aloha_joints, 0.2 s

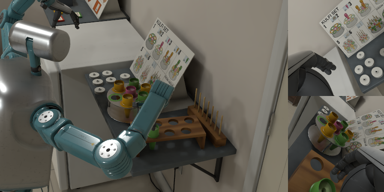R joints 130 75 -87 107 120 -77 -28, 498 -301 133, 0 0 -100, 44 90 0, 48, tips 15 15 124, 22 78 125, 4 78 125. L joints 163 76 -81 120 107 -109 48, 394 338 274, 0 0 -100, -100 0 0, 96, tips 15 12 123, 21 -106 124, 4 -106 125. Torso joints 113. Base. Camera -169 -1404 1055, 42 74 -53, 88 -48 3
[2.846, 1.325, -1.414, 2.098, 1.867, -1.910, 0.829, 1.00, 0.015, 0.012, 0.123, 0.021, -0.106, 0.124, 0.004, -0.106, 0.125, 2.273, 1.311, -1.523, 1.870, 2.095, -1.353, -0.492, 0.50, 0.015, 0.015, 0.124, 0.022, 0.078, 0.125, 0.004, 0.078, 0.125, 0.113, 0.000, 0.000, 0.000]

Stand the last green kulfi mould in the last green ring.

[2.846, 1.325, -1.414, 2.097, 1.867, -1.910, 0.829, 1.00, 0.015, 0.012, 0.123, 0.021, -0.106, 0.124, 0.004, -0.106, 0.125, 2.248, 1.324, -1.530, 1.887, 2.082, -1.326, -0.502, 0.50, 0.015, 0.015, 0.124, 0.022, 0.079, 0.125, 0.004, 0.078, 0.125, 0.112, 0.000, 0.000, 0.000]
